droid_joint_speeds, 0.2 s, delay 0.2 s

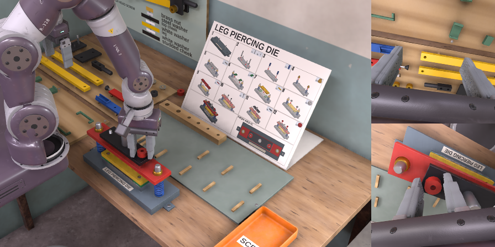R joints 25 -1 31 129 0 21 -59, 276 -289 128, 0 0 -100, -57 82 0, 34. L joints 5 -2 40 105 0 36 -5, 371 217 157, 1 0 -100, 0 100 0, 94. Torso joints 698. Base. Camera -305 -1026 934, 56 56 -61, 70 -71 0

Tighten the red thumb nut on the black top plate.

[0.00, 0.02, -0.01, -0.01, -0.01, 0.01, -2.03, 0.63, 0.00, 0.00, 0.00, 0.00, 0.00, 0.00, 0.00, 0.00, 0.000, 0.000, 0.000, 0.00]
